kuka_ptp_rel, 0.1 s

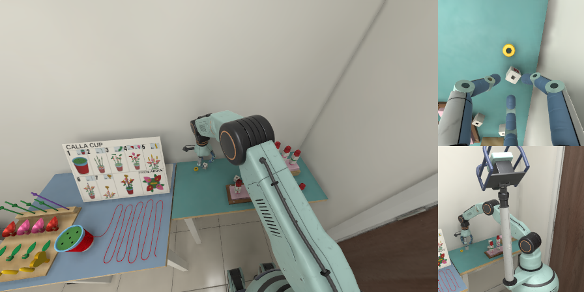R joints -20 50 68 -3 55 51, 574 212 862, -1 0 -100, 87 -50 -1, 43, tips 0 -29 147, 26 14 147, -26 15 147. Torso joints 272. Base. Camera 53 200 1523, 69 -9 -72, -13 -99 0

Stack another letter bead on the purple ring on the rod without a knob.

PTP_REL {A1 -0.03, A2 0.29, A3 -0.32, A4 -0.02, A5 0.05, A6 0.04}
GRIP(43.2)
